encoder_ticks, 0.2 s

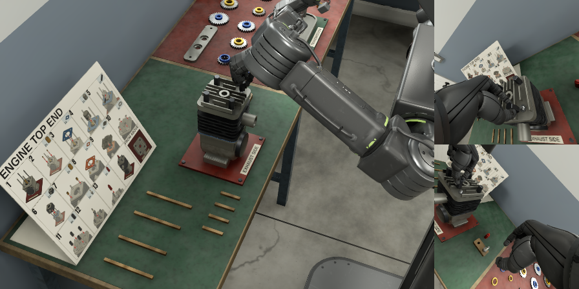R joints 129 81 -125 128 75 -58 36, 454 -289 1072, 0 0 -100, 97 26 0, 15, tips 13 20 104, 13 58 105, 5 37 62, -8 34 55, -18 33 50. L joints 117 -4 -115 93 83 -81 122, 494 -74 1054, 0 0 -100, -90 -44 0, 4, tips 13 -26 104, 13 -48 106, 6 -38 53, -8 -34 48, -18 -34 44. Torso joints 759. Base. Camera 150 930 1954, 26 -63 -73, -92 -38 1
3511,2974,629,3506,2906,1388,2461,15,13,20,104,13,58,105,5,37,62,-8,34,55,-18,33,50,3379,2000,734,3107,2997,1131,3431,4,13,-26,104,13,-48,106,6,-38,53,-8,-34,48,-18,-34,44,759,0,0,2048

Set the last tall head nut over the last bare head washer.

3511,2974,629,3506,2906,1388,2460,14,12,20,104,12,58,105,5,37,62,-8,34,55,-18,33,50,3375,1993,734,3095,2997,1131,3426,0,14,-37,102,15,-37,102,6,-38,53,-8,-34,48,-18,-35,44,759,0,0,2048
